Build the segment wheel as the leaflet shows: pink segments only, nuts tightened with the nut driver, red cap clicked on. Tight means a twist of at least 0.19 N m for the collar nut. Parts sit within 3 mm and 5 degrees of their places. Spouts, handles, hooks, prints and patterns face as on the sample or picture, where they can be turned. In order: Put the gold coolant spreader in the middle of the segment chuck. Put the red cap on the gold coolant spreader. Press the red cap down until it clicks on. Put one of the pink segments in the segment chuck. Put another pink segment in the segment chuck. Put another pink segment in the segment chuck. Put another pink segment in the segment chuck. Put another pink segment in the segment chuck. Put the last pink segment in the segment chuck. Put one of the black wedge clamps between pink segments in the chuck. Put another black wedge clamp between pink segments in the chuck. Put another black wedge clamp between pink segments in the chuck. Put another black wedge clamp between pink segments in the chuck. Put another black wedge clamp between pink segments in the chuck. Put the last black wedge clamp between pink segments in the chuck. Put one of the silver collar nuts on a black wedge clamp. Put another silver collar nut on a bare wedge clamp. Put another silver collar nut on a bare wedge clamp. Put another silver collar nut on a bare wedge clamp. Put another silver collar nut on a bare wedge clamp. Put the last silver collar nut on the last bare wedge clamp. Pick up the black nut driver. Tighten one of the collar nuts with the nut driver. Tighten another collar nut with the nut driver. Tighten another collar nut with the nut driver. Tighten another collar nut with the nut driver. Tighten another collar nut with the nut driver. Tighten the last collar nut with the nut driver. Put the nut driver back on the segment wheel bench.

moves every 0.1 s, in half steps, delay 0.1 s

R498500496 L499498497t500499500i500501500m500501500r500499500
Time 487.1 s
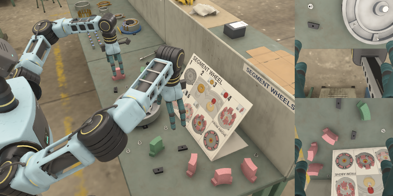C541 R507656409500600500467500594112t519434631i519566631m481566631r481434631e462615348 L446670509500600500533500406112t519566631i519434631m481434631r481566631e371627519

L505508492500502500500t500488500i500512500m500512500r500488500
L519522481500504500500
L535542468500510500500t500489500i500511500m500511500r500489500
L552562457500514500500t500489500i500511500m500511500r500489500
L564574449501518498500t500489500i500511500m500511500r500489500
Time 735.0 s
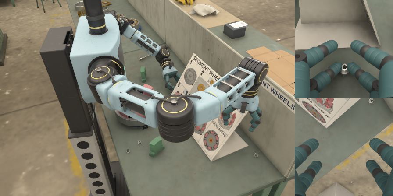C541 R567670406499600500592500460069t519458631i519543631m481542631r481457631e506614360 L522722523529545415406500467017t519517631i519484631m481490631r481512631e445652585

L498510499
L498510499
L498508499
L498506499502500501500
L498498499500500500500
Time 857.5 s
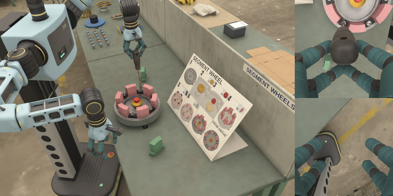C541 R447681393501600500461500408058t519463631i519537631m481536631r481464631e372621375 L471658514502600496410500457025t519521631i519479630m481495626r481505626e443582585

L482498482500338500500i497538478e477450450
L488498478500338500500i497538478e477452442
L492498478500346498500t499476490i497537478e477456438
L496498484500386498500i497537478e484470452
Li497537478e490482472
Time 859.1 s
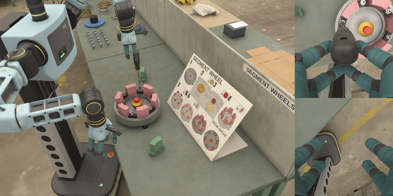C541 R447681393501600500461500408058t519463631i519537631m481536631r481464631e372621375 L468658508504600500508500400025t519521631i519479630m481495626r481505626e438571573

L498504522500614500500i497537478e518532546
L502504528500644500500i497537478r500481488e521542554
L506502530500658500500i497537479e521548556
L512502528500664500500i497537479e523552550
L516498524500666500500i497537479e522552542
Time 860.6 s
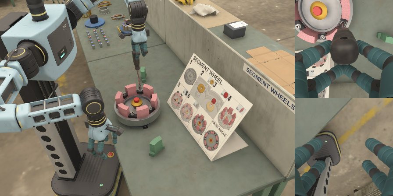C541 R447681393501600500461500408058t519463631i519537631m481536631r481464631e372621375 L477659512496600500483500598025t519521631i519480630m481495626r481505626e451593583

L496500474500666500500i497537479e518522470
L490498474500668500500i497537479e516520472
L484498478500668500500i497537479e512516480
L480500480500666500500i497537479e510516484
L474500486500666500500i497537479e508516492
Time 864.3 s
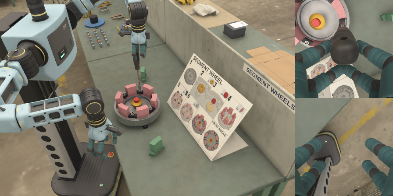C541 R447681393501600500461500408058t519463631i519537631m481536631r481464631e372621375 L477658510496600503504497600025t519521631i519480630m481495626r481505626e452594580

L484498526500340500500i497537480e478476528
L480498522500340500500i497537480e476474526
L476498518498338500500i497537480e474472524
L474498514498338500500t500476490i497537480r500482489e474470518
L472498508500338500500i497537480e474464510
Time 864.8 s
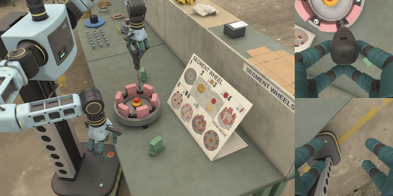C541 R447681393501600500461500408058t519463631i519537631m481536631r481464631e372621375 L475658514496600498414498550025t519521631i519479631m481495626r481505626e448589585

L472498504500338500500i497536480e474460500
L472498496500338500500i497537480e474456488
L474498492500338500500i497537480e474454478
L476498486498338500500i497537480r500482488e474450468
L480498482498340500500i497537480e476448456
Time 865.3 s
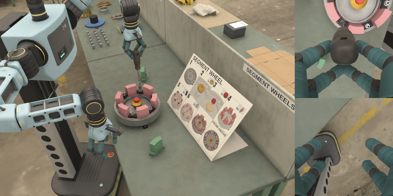C541 R447681393501600500461500408058t519463631i519537631m481536631r481464631e372621375 L470658514500600496415498447025t519521631i519479631m481495626r481505626e443581585

L486498478498340500500i497537480e475448446
L490498478500346500500i497537480e475452440
L494498484500386500500i497537480
Li497537480
L498498498500470498500i497537480
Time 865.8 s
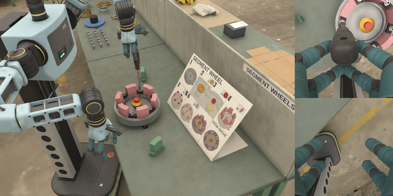C541 R447681393501600500461500408058t519463631i519537631m481536631r481464631e372621375 L468658510504600498501498400025t519521631i519479631m481495626r481505626e438572576

Li497537480
Li497537480
Li497537480
L498498502i497537480
L498500504498504500500i497537480
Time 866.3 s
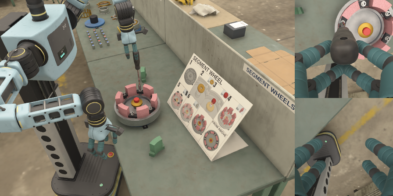C541 R447681393501600500461500408058t519463631i519537631m481536631r481464631e372621375 L468658509505600499515498401025t519521631i519479631m481495626r481505626e437571574

L498504506498518500500i497537480
L500508510500540500500i497537480
L500506516500580500500i497537480
L502504522500616500500i497537480e524540544
L508504526500644500500i497537480e527548550
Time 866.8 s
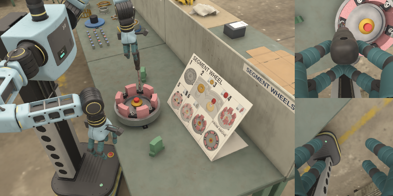C541 R447681393501600500461500408058t519463631i519537631m481536631r481464631e372621375 L468659510504600497489498401025t519521631i519479631m481495626r481505626e439573576

L512504526500654500500i497537480e526552546
L514504522500644500500i497537480e524550536
L514504518500626500500t500475489i497537480e522544524
L514504512500610500500i497537480e520538516
L514500508500602500500i497537480e518532510
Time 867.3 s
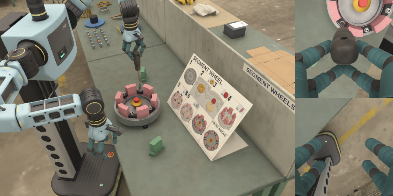C541 R447681393501600500461500408058t519463631i519537631m481536631r481464631e372621375 L471659514500600495413498450025t519521631i519479631m481495626r481505626e443582585

L512500506500598500500i497537480e518530504
L514500506500596500500i497537480e516526502
L514500502500596500500i497537480e518526496
L514500500500596500500i497537480e518524492
L514500498500596500500i497537480e518522490
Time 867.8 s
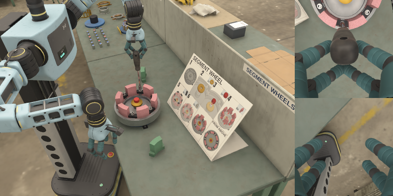C541 R447681393501600500461500408058t519463631i519537631m481536631r481464631e372621375 L473659515497600496401498514025t519521631i519479631m481495626r481505626e446587586

L514500496500596500500i497537480e516520490
L512500494500596500500i497537480r500481488e518520482
L510500492500596500500i497537480e516518484
L508500490500596500500i497537480e516518482
L506500488500596500500i497537480e516518482
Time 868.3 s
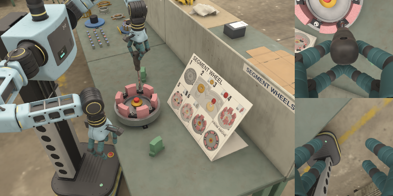C541 R447681393501600500461500408058t519463631i519537631m481536631r481464631e372621375 L476659513495600499429497571025t519521631i519479631m481495626r481505626e449591584

L506500488500598500500i497537480e514514480
L504498488500598500500i497537480
L502500486500596500500i497537480
L500498486500596500500i497537480
L498500486500596500500i497537480
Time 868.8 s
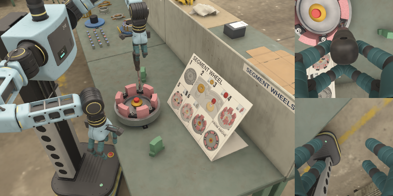C541 R447681393501600500461500408058t519463631i519537631m481536631r481464631e372621375 L477660510495600502487497599025t519521631i519479631m481495626r481505626e452594580

L496498486498596500500i497537480e508508484
L492500486498596500500i497537480
L490498488498596500500i497537480
L488498488500596500500i497537480
L488498490500596500500i497537480
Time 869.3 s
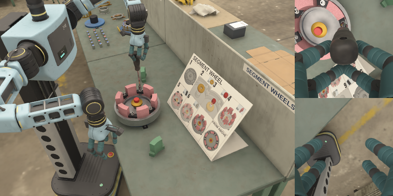C541 R447681393501600500461500408058t519463631i519537631m481536631r481464631e372621375 L477660507497600504549498587025t519521631i519479631m481495626r481505626e454596578

L486498492500596500500i497537479e506510492
L484498494500596500500i497537480e502502496
L484498494500596500500i497537480
L482498496500596500500i497537480
L482498498500596500500i497537480
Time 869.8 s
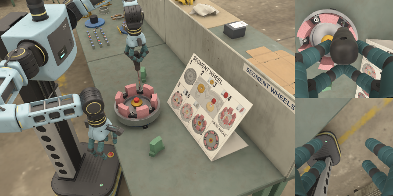C541 R447681393501600500461500408058t519463631i519537631m481536631r481464631e372621375 L474660505500600505592498539025t519521631i519479631m481495626r481505626e455598577

L482500500500596500500i497537480e502510506
L482498502500596500500i497537480e500508510
L482498506500596500500i497537480e500510512
L482498508500596500500i497537480e498508516
L482498510500596500500i497537480e498510516
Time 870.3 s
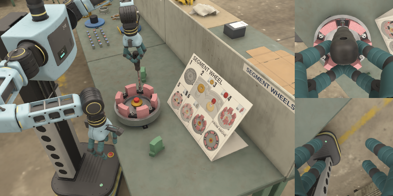C541 R447681393501600500461500408058t519463631i519537631m481536631r481464631e372621375 L471660505504600504597497476025t519521631i519479631m481495626r481505626e455600578

L484498510500596500500i497537480e498510518
L484498512500596500500i497537480e498512520
L486498514500596500500i497537480e496510522
L488498514500592500500i497537480
L492498512500568500500i497537480
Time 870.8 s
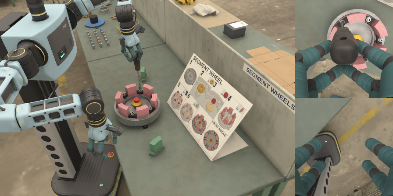C541 R447681393501600500461500408058t519463631i519537631m481536631r481464631e372621375 L469660507505600501563498422025t519521631i519479631m481495626r481505626e454602582

Li497537480
Li497537480
Li497537480
Li497537480
Li497537480
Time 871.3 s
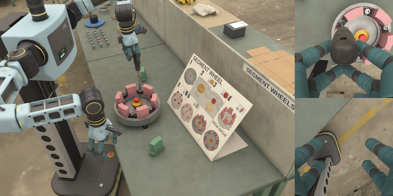C541 R447681393501600500461500408058t519463631i519537631m481536631r481464631e372621375 L468660508505600500543498410025t519521631i519479631m481495626r481505626e454603584

Li497537480
L498494502500498500500i497537480
L498490502500490500500i497537480
L502490496500460500500i497537480
L506492492500424498500i497537480e502484482
L510496488500386500500i497537480e504482472
L516498488500360500500i497537480e504482468
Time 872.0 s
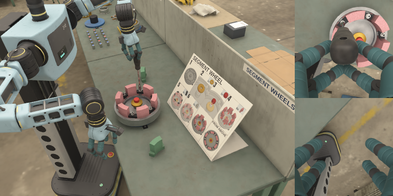C541 R447681393501600500461500408058t519463631i519537631m481536631r481464631e372621375 L469658507505600501563498423025t519521631i519479631m481495626r481505626e454602582

L520498490500344500500i497537480e504484470
L524498494500338498500i497537480e502484474
L524500502500336498500i497537480e500484480
L524500506500336498500i497537480e498484486
L522500514500334498500i497537480e496486494
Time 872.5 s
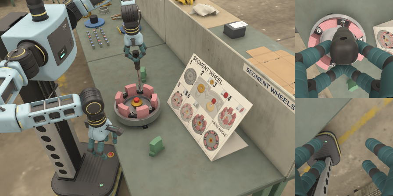C541 R447681393501600500461500408058t519463631i519537631m481536631r481464631e372621375 L473658505501600505599498515025t519521631i519479631m481495626r481505626e455598577

L522498518500334500500i497537480e494484500
L518498522500334500500i497537480e492486508
L512498526500334500500i497537480e490484514
L506498528500336500500i497537480e488484520
L500498530500334500500i497537480e484482526
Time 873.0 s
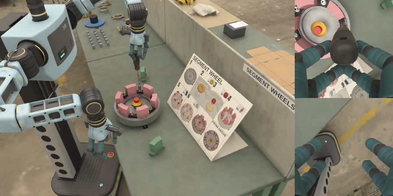C541 R447681393501600500461500408058t519463631i519537631m481536631r481464631e372621375 L477659508496600504530498595025t519521631i519479631m481495626r481505626e453595578

L494498530500334500500i497537480e482480528
L488498528500334500500i497537480e478478530
L482498526500334500500i497537480e476474528
L478498522500334500500i497537480e474472526
L474498516500334500500i497537480e474468520
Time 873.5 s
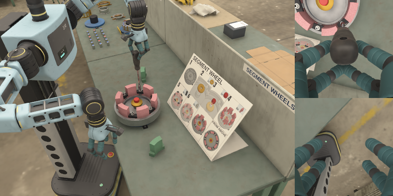C541 R447681393501600500461500408058t519463631i519537631m481536631r481464631e372621375 L476659513495600499427498569025t519521631i519479631m481495626r481505626e450591583

L474498512500342500500i497537480e474468514
L480498508500384500500i497537480e482476508
L486498504498432500500i497537480e490486504
Li497537480
Li497537480
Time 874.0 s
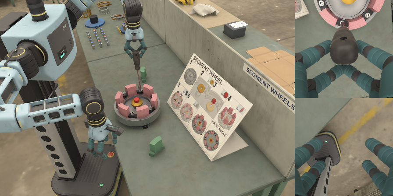C541 R447681393501600500461500408058t519463631i519537631m481536631r481464631e372621375 L472658515498600496400498494025t519521631i519479631m481495626r481505626e445586586

Li497537480
Li497537480
L498498504i497537480
L500498506500504500500i497537480
L504500508500508500500i497537480
L506504508500520500500i497537480
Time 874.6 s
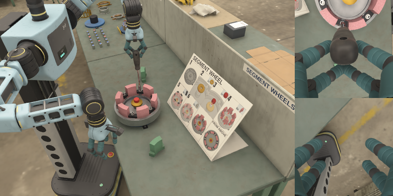C541 R447681393501600500461500408058t519463631i519537631m481536631r481464631e372621375 L472658515498600495400498492025t519521631i519479631m481495626r481505626e445585587

L506506506500534500500i497537480
L508506502500554500500i497537480
L510504500500574500500i497537480e514518492
L512504496500588500500i497537480e516520488
L514504494500594500500i497537480e518520484
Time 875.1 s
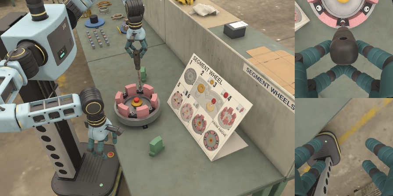C541 R447681393501600500461500408058t519463631i519537631m481536631r481464631e372621375 L474659515497600496403498523025t519520631i519479631m481495626r481505626e446588587

L512504492500596500500i497537480e518520482
L512504492500598500500i497537480e518520482
L508504490502598500500i497537480e518518480
L508504490502598500500i497537480e518518478
L506504488500598500500i497537480e516516478
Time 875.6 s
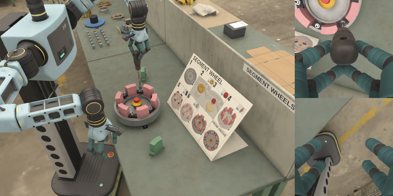C541 R447681393501600500461500408058t519463631i519537631m481536631r481464631e372621375 L477659513495600499436498577025t519520631i519479631m481495626r481505626e449591584

L504504486500598500500i497537480
L502504486500598500500i497537480
L498504486500598498500i497537480
L496504486500598498500i497537480e512512480
L494504486500598498500i497537480e510510482
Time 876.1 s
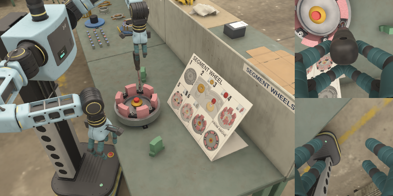C541 R447681393501600500461500408058t519463631i519537631m481536631r481464631e372621375 L478659510495600502495498600025t519520631i519479631m481495626r481505626e452594580

L494504486500598500500i497537480e510510482
L492504488500598500500i497537480e508508484
L490504488500598500500i497537480
L486502490500598500500i497537480
L484498490500596498500i497537480
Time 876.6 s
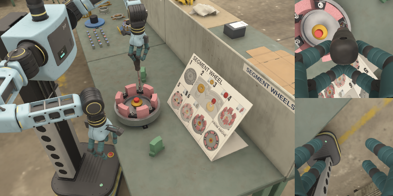C541 R447681393501600500461500408058t519463631i519537631m481536631r481464631e372621375 L477660507497600504558498582025t519520631i519479631m481495626r481505626e454596578

L482498492500596498500i497537480
L482498494500596500500i497537480e504508498
L482498498500596500500i497537480e502506500
L482498500500598500500i497537480e502506502
L480498502500598500500i497537480e500506506
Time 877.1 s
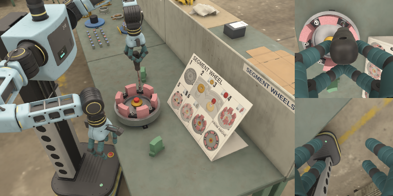C541 R447681393501600500461500408058t519463631i519537631m481536631r481464631e372621375 L474660506501600505595498530025t519520631i519479631m481495626r481505626e455598577

L480498504500598500500i497537480e500508508
L480498504500598500500i497537480e500510510
L482498508500598500500i497537480e500512514
L484498510500594500500i497537480e500512512
L486498510500578500500i497537480e498508514
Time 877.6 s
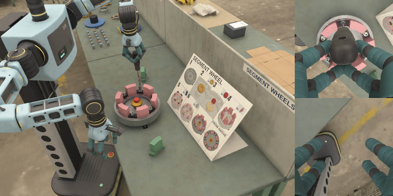C541 R447681393501600500461500408058t519463631i519537631m481536631r481464631e372621375 L471660506504600503594498466025t519520631i519479631m481495626r481505626e455600579

L490498508500560500500i497537480
L498498502500496500500i497537480
Li497537480
Li498537480
Li498537480
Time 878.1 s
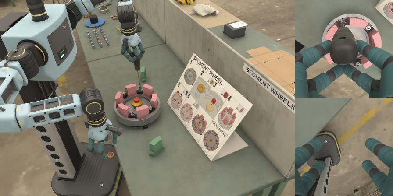C541 R447681393501600500461500408058t519463631i519537631m481536631r481464631e372621375 L470660506504600502587498451025t519520631i519479631m481495626r481505626e455601581

Li498537480
Li498537480
L498498502500496500500i498537480
L500498502500490500500i498537480
L500492502500490500500i498537480
L500486502i498537480
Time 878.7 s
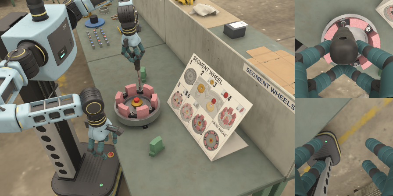C541 R447681393501600500461500408058t519463631i519537631m481536631r481464631e372621375 L470660506504600503589498454025t519520631i519479631m481495626r481505626e455601580

L500472506500494500500i498537480
L500458510500492500500i498537480
L502456516500478500500i498537480
L504460518500458500500i498537480e490478506
L506464520500434500500i498537480e490478506
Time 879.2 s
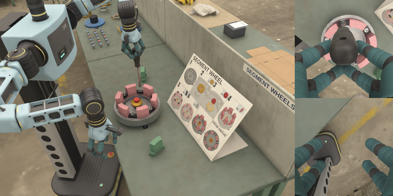C541 R447681393501600500461500408058t519463631i519537631m481536631r481464631e372621375 L471655507504600503592498460025t519520631i519479631m481495626r481505626e454599581

L506466522500412500500i498537480e488474506
L500462522500390500500i498537480e486470506
L494458520500372500500i498537480e484468506
L482458514500358500500i498537480e482464502
L472464506502348500500i498537480e482464498
